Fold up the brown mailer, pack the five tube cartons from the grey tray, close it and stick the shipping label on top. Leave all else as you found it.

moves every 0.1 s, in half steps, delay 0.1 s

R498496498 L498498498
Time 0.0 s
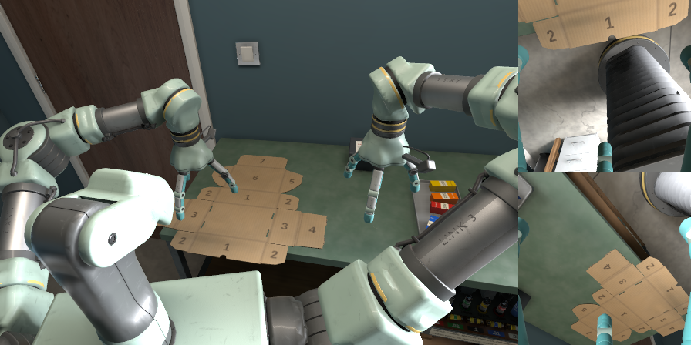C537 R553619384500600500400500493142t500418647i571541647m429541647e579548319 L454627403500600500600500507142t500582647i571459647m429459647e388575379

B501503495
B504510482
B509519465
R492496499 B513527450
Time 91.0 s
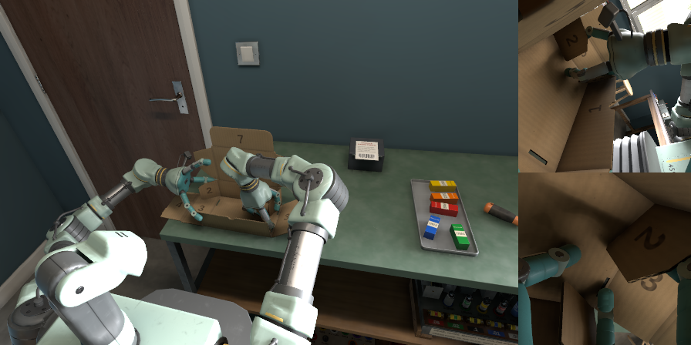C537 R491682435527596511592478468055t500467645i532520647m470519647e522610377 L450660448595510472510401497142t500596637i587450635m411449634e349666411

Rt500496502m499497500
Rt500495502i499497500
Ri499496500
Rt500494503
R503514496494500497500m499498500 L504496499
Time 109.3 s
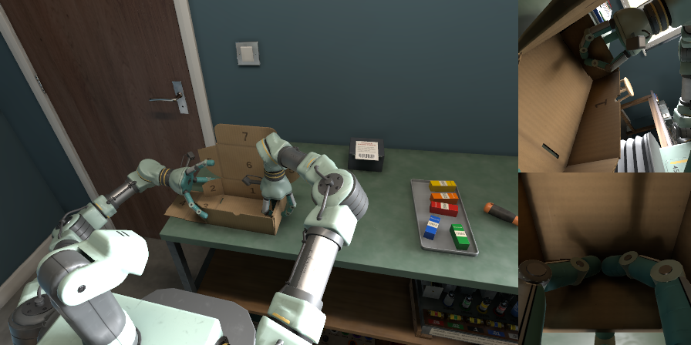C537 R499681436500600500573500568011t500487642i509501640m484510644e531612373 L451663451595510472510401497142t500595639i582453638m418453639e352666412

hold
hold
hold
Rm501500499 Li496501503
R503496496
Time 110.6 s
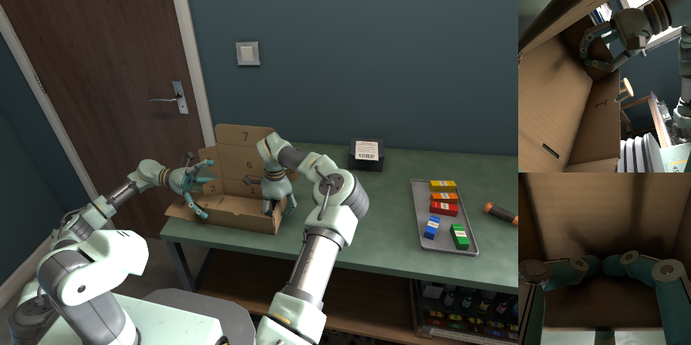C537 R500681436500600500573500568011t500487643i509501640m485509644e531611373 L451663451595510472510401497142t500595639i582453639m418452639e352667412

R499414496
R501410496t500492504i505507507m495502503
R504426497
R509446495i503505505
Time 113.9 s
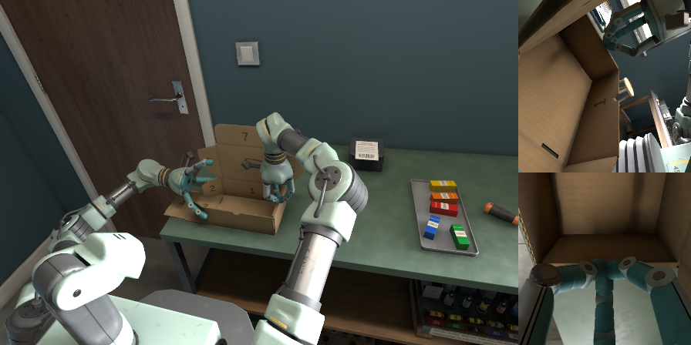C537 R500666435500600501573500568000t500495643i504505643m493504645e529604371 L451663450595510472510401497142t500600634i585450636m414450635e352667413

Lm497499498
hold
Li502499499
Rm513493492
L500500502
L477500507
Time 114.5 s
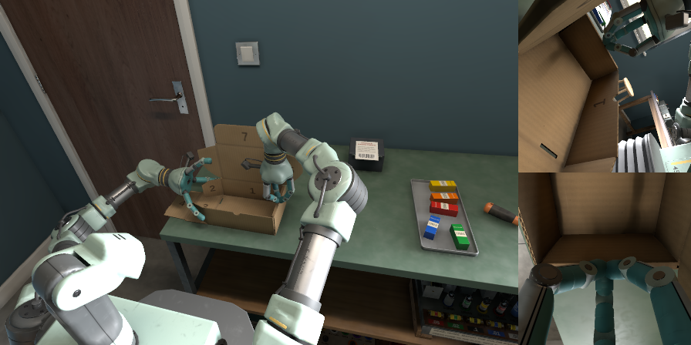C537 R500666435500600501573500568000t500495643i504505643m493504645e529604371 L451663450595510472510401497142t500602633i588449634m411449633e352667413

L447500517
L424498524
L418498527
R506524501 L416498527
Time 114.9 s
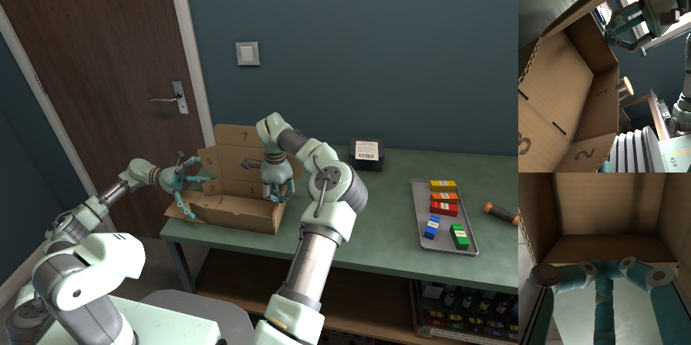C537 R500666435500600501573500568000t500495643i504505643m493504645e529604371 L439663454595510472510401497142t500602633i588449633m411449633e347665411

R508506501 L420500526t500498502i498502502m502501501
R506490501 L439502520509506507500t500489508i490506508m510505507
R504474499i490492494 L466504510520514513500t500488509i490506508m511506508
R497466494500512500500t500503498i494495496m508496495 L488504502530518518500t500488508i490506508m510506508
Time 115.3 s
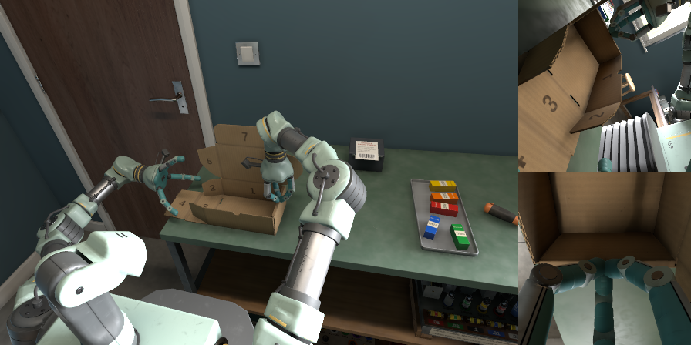C537 R501665436500600500573500568000t500493644i504504644m493503645e528603370 L427664459594515470513401492142t500594639i582453639m418453638e345661411

R488468486500528500500t500492501i506502500m497503499 L494504497532520520500t500490506i489506507m510505507
R482478483498540498500t500484502i515507502m488508501e480484501 L492504497532518520500t500491505i490506506m509505506
R480484485498544498500t500483503i516508503m486509502 L492506501532518520500t500493503i490506503m510505504
R482488487498544498500t500489501 L492508501532518520500t500494502i491505502m509505503
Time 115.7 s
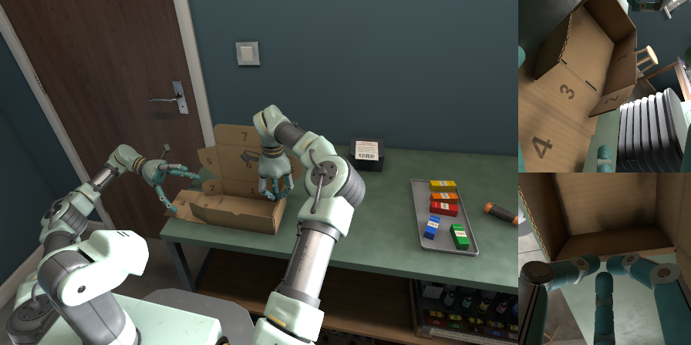C537 R498660434501600499586500551021t500480646i515509646m484509646e526599370 L425666459587533464522407470142t500582646i570460646m429459646e350654414

R482490487498544500500 L496508501532520520500t500494501i493504501m510506501
R482490487498544500500 L496508499532520520500t500495500i495503500m505503500
R482492487498544500500t500499500 L496508499532520520500t500494500i496502500m504502500
R482494485498544500500 L494508499534518521500t500498500i497502500m502501500
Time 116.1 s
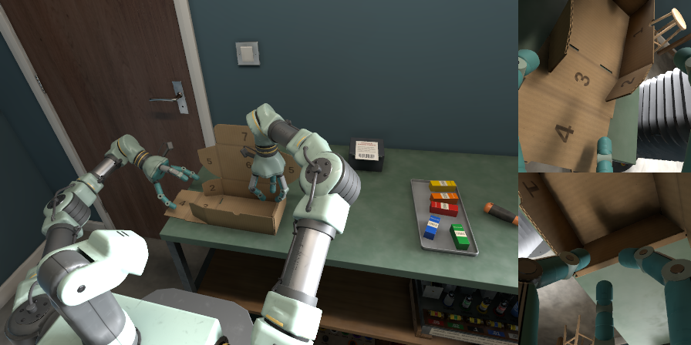C537 R495658432501600497597500525033t500475646i521512647m478512647e524598369 L424669460577551462528419449130t500575647i562464647m438464647e354647416

R482496485496544499500 L492508499534518521500t500497500
R480496485496544499500 L492508499532518520500t500497500
R480498487498544498500 L494508499532520520500t500499500i498501500m502501500
R480500487498544498500 L494508499532520520500t500496501i492505501m508505501
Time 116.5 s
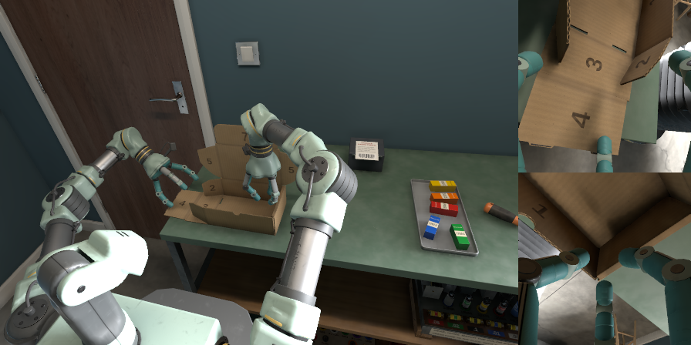C537 R491658430500600495600499496033t500475646i521512647m478512647e523597370 L421671461565568465530435430125t500571647i560465647m439465647e355641417

R480502487498544498500 L496508499532518520500t500499500i499501500m501501500
R482504485498544500500 L494508499532518520500i502499500m498499500
R482504485498544500500 L494508497532518520500
R482506485498544500500 L494508497532520518500
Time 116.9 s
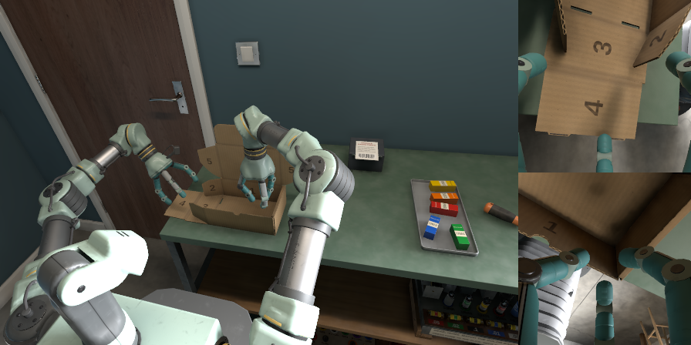C537 R487659429500600494596498472033t500475646i521512647m478512647e522597370 L420674461553580472529452417122t500570647i559466647m441466647e355638416

R480508487498544500500 L494508497532520518500
R480508487498544500500 L494508499532518520500
R480508485498544500500 L494508499532518520500
R480508485498544498500 L496506497522512515500
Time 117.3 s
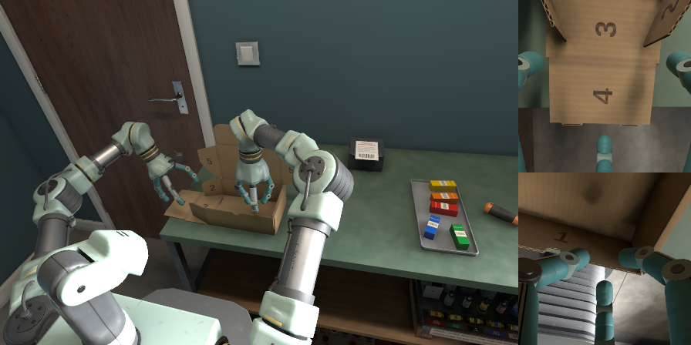C537 R483661426498600493582497443033t500475646i521512647m478512647e522598371 L418676462538591486521476405124t500570647i560465647m439465647e353634415

R482508485498544498500
R487504490498532500500
L500498498500500500500
hold
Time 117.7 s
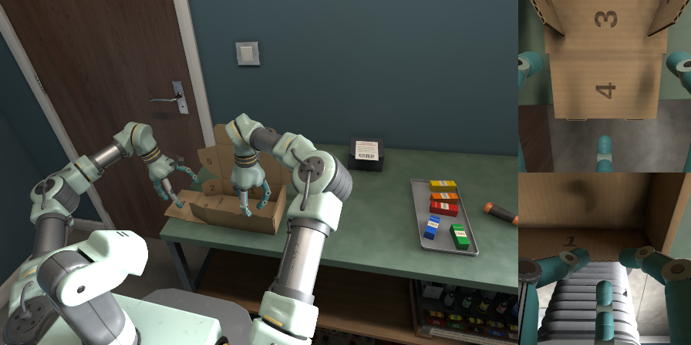C537 R480662425498600492569496428033t500475646i521512647m478512647e521598371 L418677462535593489520481404124t500570647i560466647m439465647e352633415

hold
R500518498500500500500
R500536498
R502552498
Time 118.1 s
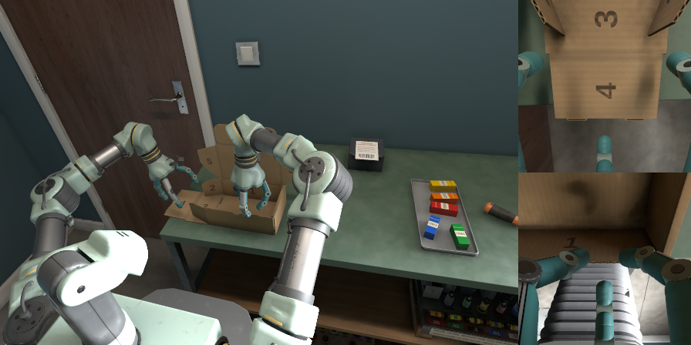C537 R480665425497600492569496427033t500475646i521512647m478512647e522600372 L418677462535593489519481404124t500570647i560466647m439465647e352633415

R502552500
R502554500
R502556500
R502558498500500500500
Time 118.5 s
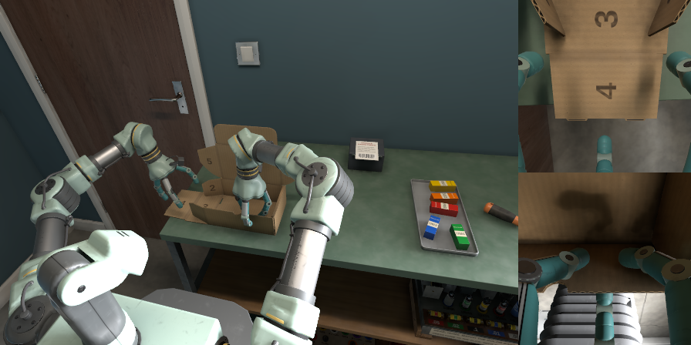C537 R480674425497600491569495427033t500475646i521512647m478512647e523604374 L418677462535593489519481404124t500570647i560465647m439465647e352634415

R502556498
R500536498
R500516498
hold
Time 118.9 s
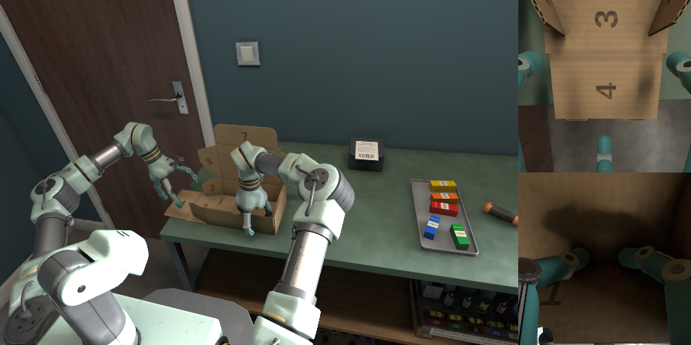C537 R480683426497600491568495427033t500475646i521512647m478512647e525610376 L418677462535593489519481404124t500570647i560465647m439465647e352634415

Rt500504501i496497500m504498500
Ri495497500m505498500
Rt500505500i495497500m505497500
Rt500506500i494497500m505497500
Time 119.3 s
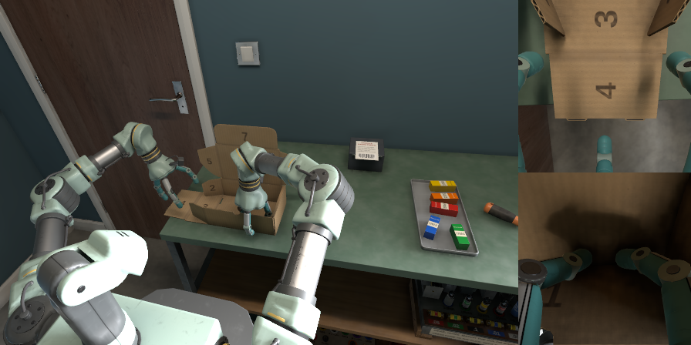C537 R480683426497600491568495427025t500479647i517510647m482510647e525610376 L418677462535593489520481404124t500570647i560465647m439465647e352633415

Rt500506500i494497500m505497500
Rt500506500i494497500m505497500
Rt500506499i494497499m505497499
Rt500506499i494497499m505497499
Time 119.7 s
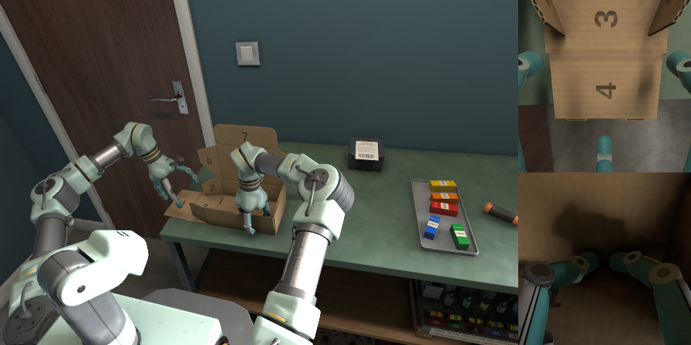C537 R480683426497600491568495427011t500486647i511506647m487507647e525610376 L418677462535593489520481404124t500570647i560465647m439465647e352634415

Rt500505500i495497500m505497500
Rt500504500i495497500m502499500
Rt500504500m500500499
Rt500505500m500500499
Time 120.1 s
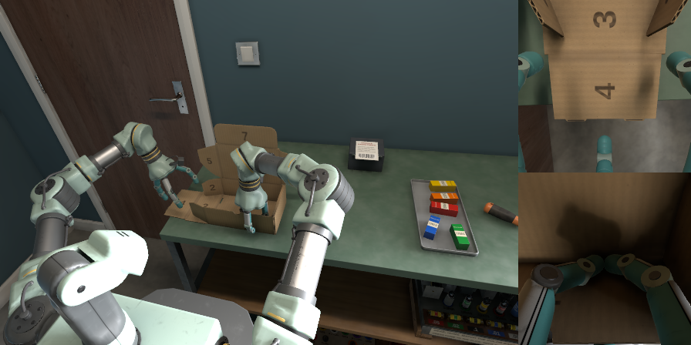C537 R480683426497600491569495427004t500491647i507504648m489506648e525610376 L418677462535593489519481404124t500570647i560465647m439465647e352634415

Rt500503499i494497497m506497498
Rt500506496i490494493m512494495
Rt500509493i485491489m516491491
Rt500507496i489493493m512493494
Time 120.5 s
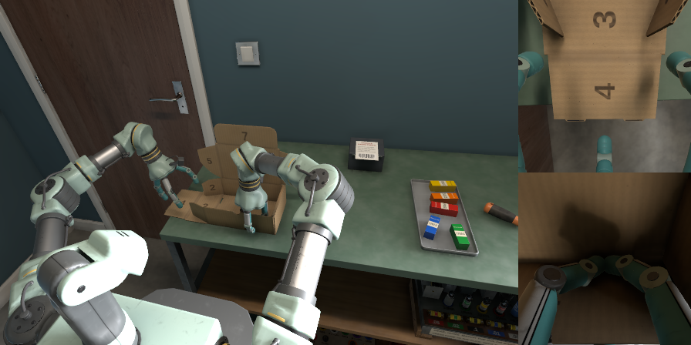C537 R480683426497600491569495427001t500493646i506503647m490505647e525610376 L418677462535593489519481404124t500570647i560465647m439465647e352634415

Rm511494494
hold
Rt500507496
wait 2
R503510496492500503500 L505498495
R503520496483500506500 L511498491t500496500i497501500m502502500
R503520496 L526498487m503502500
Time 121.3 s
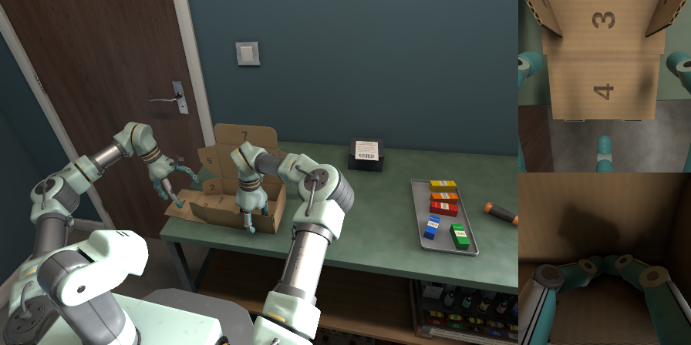C537 R480684426496599489569494427001t500492646i506502647m490505647e524612377 L418677462535593489520481404124t500570647i560466647m439465647e352634415

R501518496492500503500t500508496i487494492m512494493 L540498487500500498500t500498500i500500499m500500499
R501518494t500509495m514493492 L548498486501500496500t500497500i496502501m504502501
Rt500510495i485493491m515492491 L548498486499500496500t500499500i498501500m502501500
L538498487499500496500t500491500i491506500m510505500
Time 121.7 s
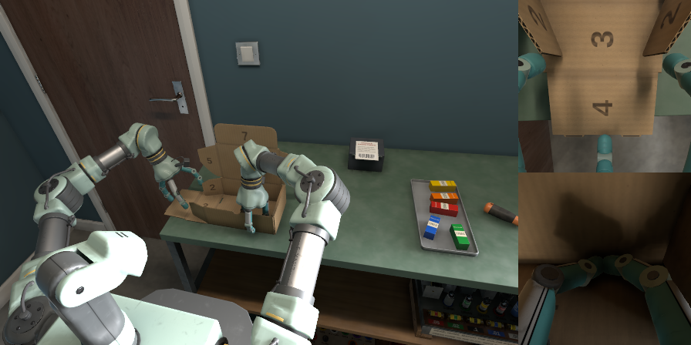C537 R480684426495599485568492428000t500492646i506502646m490504646e523612378 L424677460536593489519481404118t500567647i558466647m441466647e355634416

L528498490499500496500t500490499i492505499m509505499
L521498491499500494500t500495500i501500500m503502500
L519498492499500494500t500502501i499501501m501501501
L519498492499500494500t500494500i489507500m510506500
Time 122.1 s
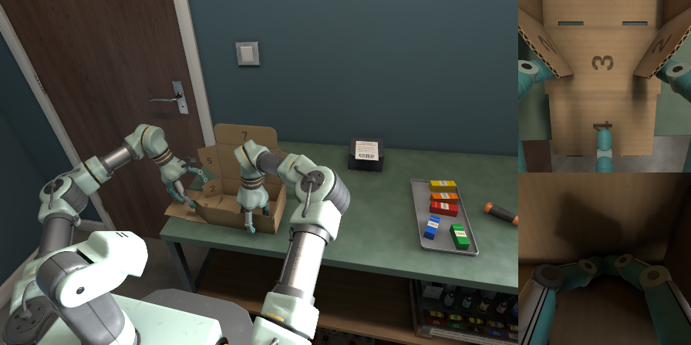C537 R480684426495599485569492428000t500492646i506502646m490504646e523612378 L430677458540591488519479404102t500558647i552469647m449471647e357636417

L519498492499500496500t500489500i483511499m516509499
L521498493499500496500t500488499i485510499
L519498492499500496500t500489499i489508499m510506499
L519498492499500494500t500495500i498503500m501501500
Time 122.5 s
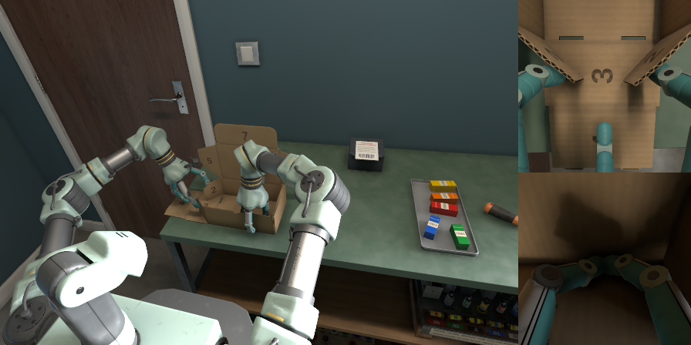C537 R481684426495599485569492428000t500492646i506502646m490504646e523612378 L433677457542590487518478404075t500550647i538477647m463479646e358637417

L523498491t500499500i503500500m496498500
L540498487t500504500i507498500m493496500
L559498482t500505500i508497500m493496500
L570498477t500506500i507497500m494497500
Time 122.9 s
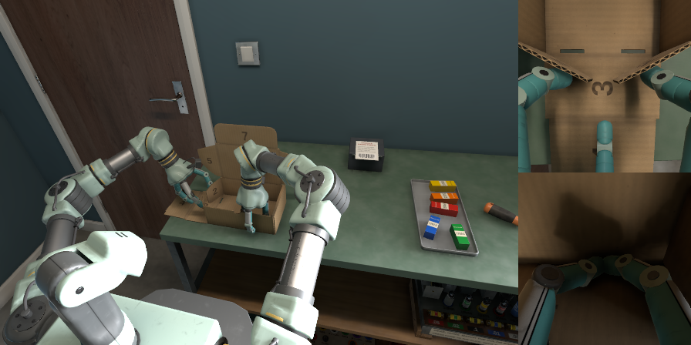C537 R480684426495599485568492428000t500493646i506502646m490504646e523612378 L437677456545589487518477404073t500547647i537477646m462478646e359638418

L574498476i507498500m496497500
L574496476t500505500i506498500m497498500
L565496479i506499500
L513498496m498499500
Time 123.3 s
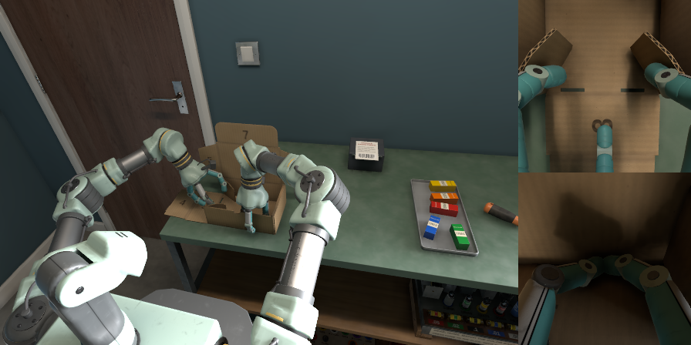C537 R481684426495599485569492428000t500492646i506502646m490504646e523612378 L451677451545589487518477404085t500551646i542475646m456474646e369638420

L452498514
L405498528i503499500
L393498530
L395498530
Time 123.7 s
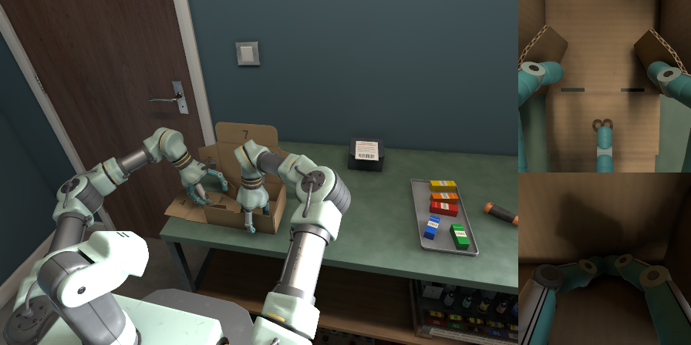C537 R481684426495599485569493428000t500492646i506502646m490504646e523612378 L442677454545589487518477404090t500553646i546474646m454474646e361638418

L403498527t500502500i502499500m498499500
L435498518
hold
hold
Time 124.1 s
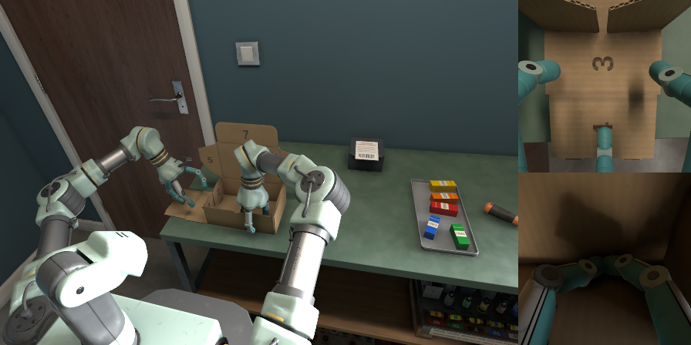C537 R480684426495599485568492428000t500493646i506502646m490504646e523612378 L427677459545588487517477404093t500555646i547473646m453473646e353637416

L502498498500500500500
L502498498
R500498498500500500500
hold
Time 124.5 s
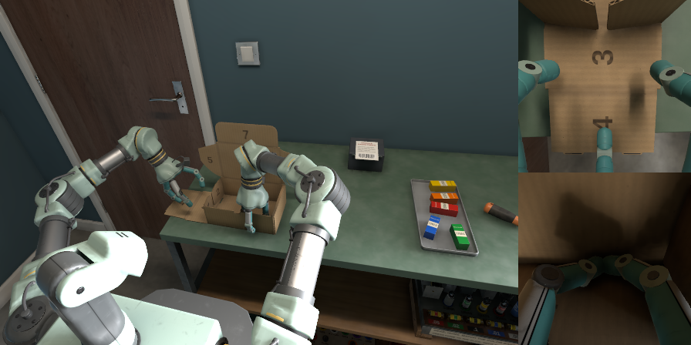C537 R480684426495599485569492428000t500492646i506502646m490504646e523612378 L427677459545588487517477404094t500555646i548473646m453473646e353637416

hold
hold
hold
R501508494498500500500
R501516492 L500498498
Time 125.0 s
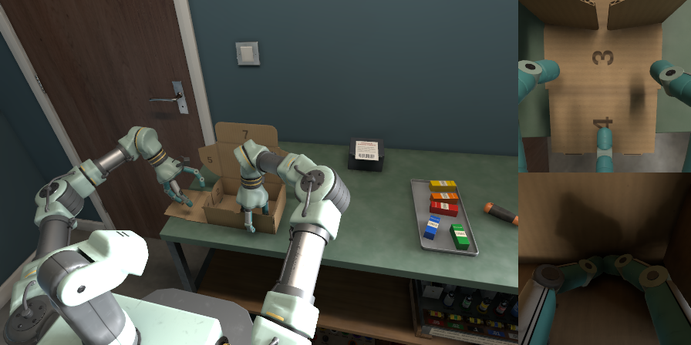C537 R480684426495599485569492428000t500492646i506502646m490504646e523612377 L427677459545588487517477404094t500555646i548473646m453473646e353637416

R501518492
hold
hold
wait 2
L482494498499490490500t500491500i492504500m508505500
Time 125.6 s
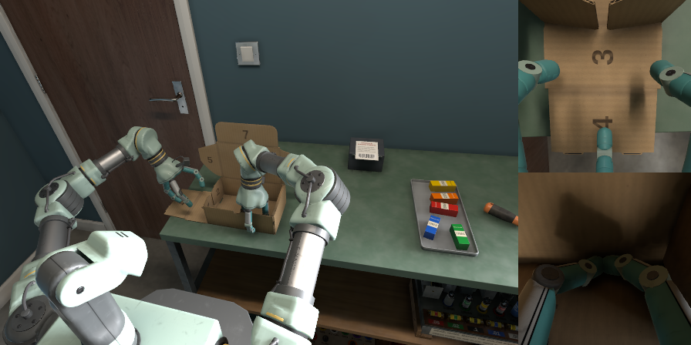C537 R480684426495599485568492428000t500492646i506501646m490504646e523612378 L426677459545588487517477404094t500555646i548473646m453473646e353637416

L466488499499480478500t500487500i489506500m511506500
L449486501498472469500t500488500i489506500m511506500
L449484501498472467500t500488500i489506500m511506500
L451484502498470467500t500498500i496502500m504502500
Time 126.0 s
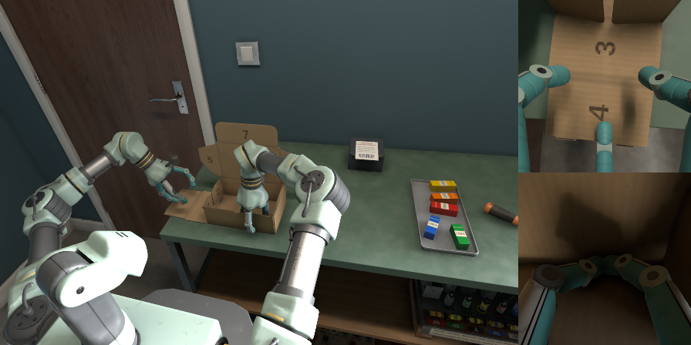C537 R480684426495599485568492427000t500492646i506502646m490504646e523612377 L420675460558581492526473407070t500543647i538478646m463478646e344641412

L453484502498470469500t500494499i492505499m508505499
L452488500498472469500t500499500i499500500m500501500
L452492496498472469500t500495499i495503499m505503499
L453498492498472467500t500499501i500500501m500500501
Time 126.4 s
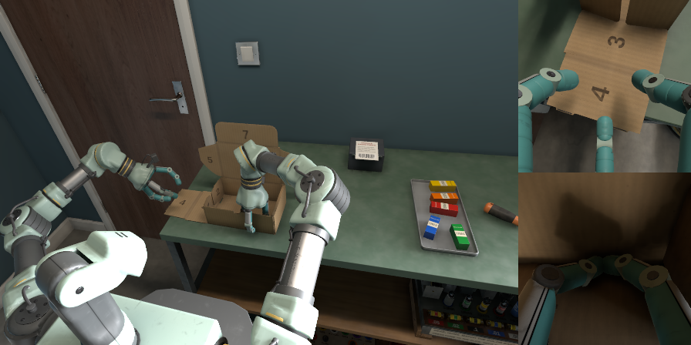C537 R480684426495599485568493428000t500492646i506501646m490504646e523612377 L412673460573568504536466413057t500537646i531482646m469482646e330648404

L457506488500472470500t500497499i495503499m505502499
L471524490499480480500t500500501i501500501m499499501
L487540492499490490500
L499552496
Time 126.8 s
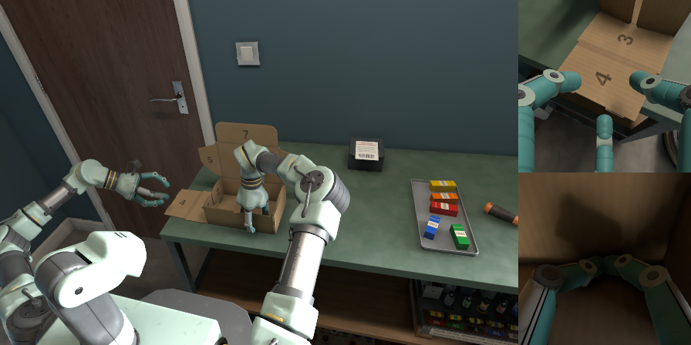C537 R480684426495599485568493427000t500492646i506501646m490504646e523612377 L405676459582555516543458420054t500536647i530483647m470482646e318655392

L502552498500500498500i501499500
L517534496
L531514496
L543500494
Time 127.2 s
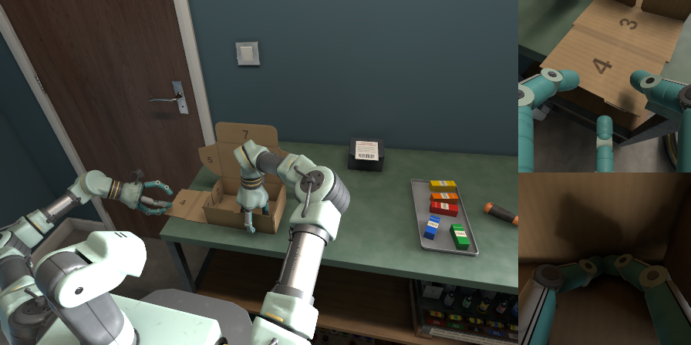C537 R480684426495599485568492427000t500492646i506501646m490504646e523612377 L407683459583554516543458420056t500536647i531482647m469482647e318658392

L543494494
L531472494
L521452497
L520450499
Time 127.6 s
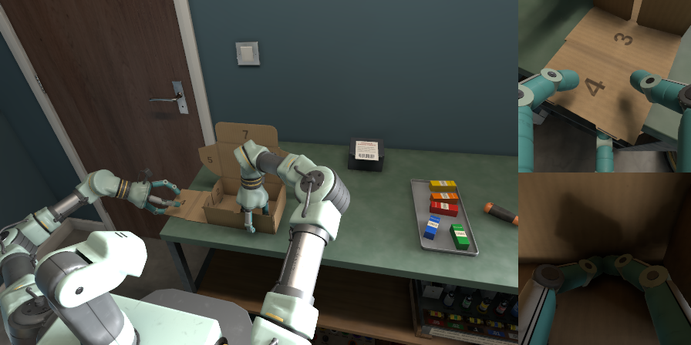C537 R480684426495599485568492427000t500492646i506501646m490504646e523612378 L413680458582554516543458420056t500536647i531482647m469482647e321658394

L529464498
L533476498
L533480498
L522486499
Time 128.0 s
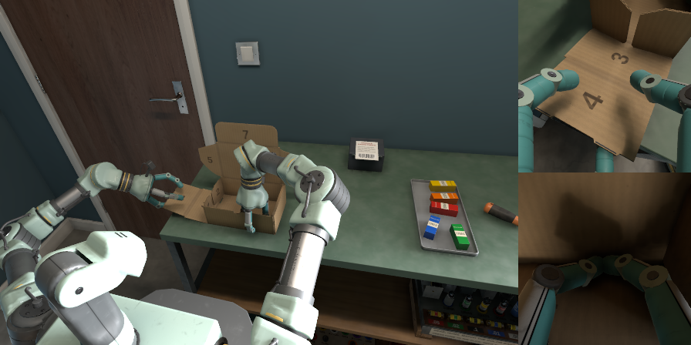C537 R480684426495599485568492427000t500492646i506501646m490504646e523612378 L417675458582554516543458420057t500536647i531482647m468481647e323656397

L512492498m501501500
Lm502502499
hold
hold
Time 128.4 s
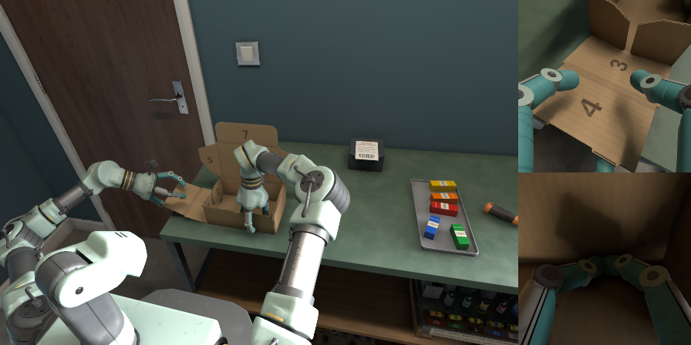C537 R480684426495599485568492427000t500492646i506501646m490504646e523612377 L419674458582554516543458420056t500536647i531482647m468481647e324656398

hold
L512462498501508492500
L525428497502516486500
L537408497503524480500m502502500
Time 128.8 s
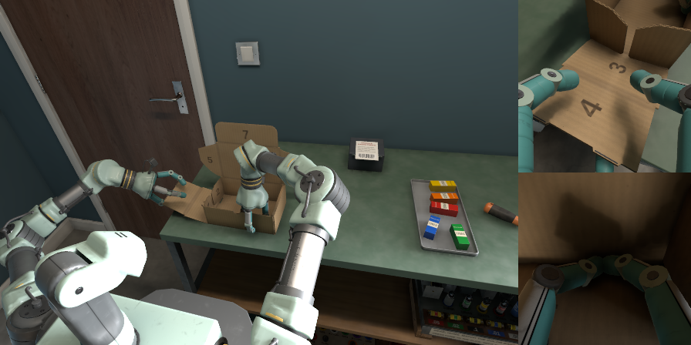C537 R480684426495599485568492427000t500492646i506501646m490504646e523612377 L421668458585551512538457418056t500536647i531482647m468482646e326655399

L545414496503528478500
L549426494501532476500
L554436491499532474500
L560446490499532474500
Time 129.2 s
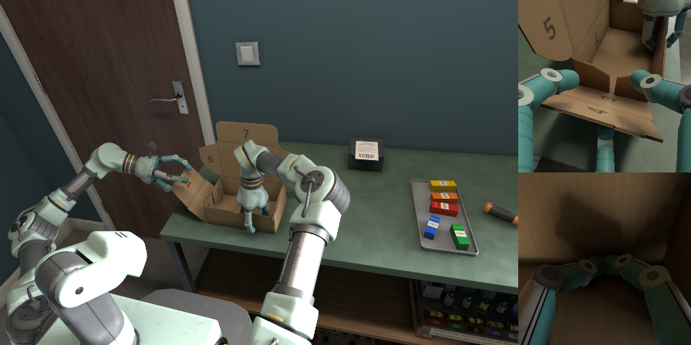C537 R480684426495599485568493427000t500492646i506501646m490504646e523612377 L430654457592538495515453413056t500536647i531482647m468483647e335655406

L564456488498530473500m503501500
L569468485496526471500
L571480483494522467500m503500500
L565494482493518465500
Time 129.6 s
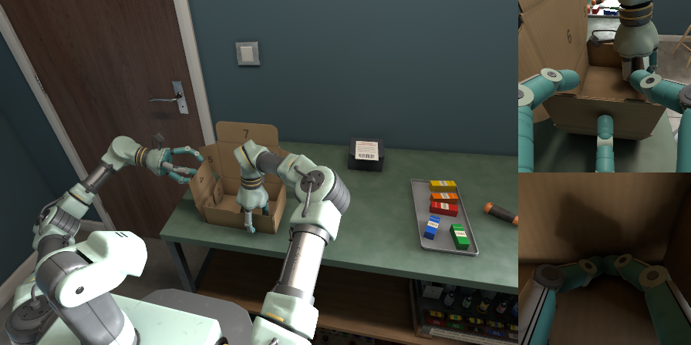C537 R480684426495599485568493428000t500492646i506501646m490504646e523612377 L442647454595520478491451413055t500536647i531482647m470483647e347658412

L554504487493514465500
L531518492493510475500m500500499
L508530497
L492538501499500496500m498498500
